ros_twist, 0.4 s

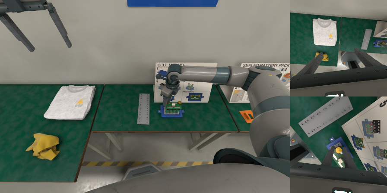R 524 -255 900, 0 0 -100, 60 -80 0, 34. L 637 258 1300, 0 0 -100, 0 -100 0, 128. Base. Camera 129 -16 1533, 59 -13 -79, -22 -98 0

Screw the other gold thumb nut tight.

right_twist: {linear: {x: 0.000, y: 0.000, z: 0.000}, angular: {x: 0.00, y: 0.00, z: 0.01}}
right_gripper: {position: 0.000}
left_twist: {linear: {x: 0.000, y: 0.000, z: 0.000}, angular: {x: 0.00, y: 0.00, z: 0.00}}
left_gripper: {position: 0.128}
cmd_vel: {linear: {x: 0.000, y: 0.000}, angular: {z: 0.000}}
